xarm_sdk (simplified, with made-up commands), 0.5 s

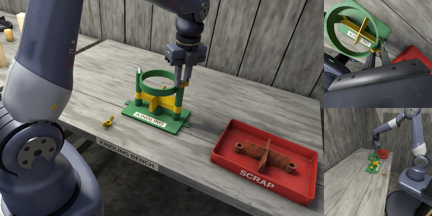R 514 39 938, 0 0 -100, 96 -30 0, 19. Base. Camera 21 -398 1322, 56 58 -60, 76 -64 8
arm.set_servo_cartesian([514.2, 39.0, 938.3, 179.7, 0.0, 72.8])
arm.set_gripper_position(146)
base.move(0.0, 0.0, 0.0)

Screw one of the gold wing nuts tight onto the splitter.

arm.set_servo_cartesian([514.5, 38.7, 937.8, 179.8, -0.4, 51.9])
arm.set_gripper_position(0)
base.move(-0.1, -0.1, 0.0)
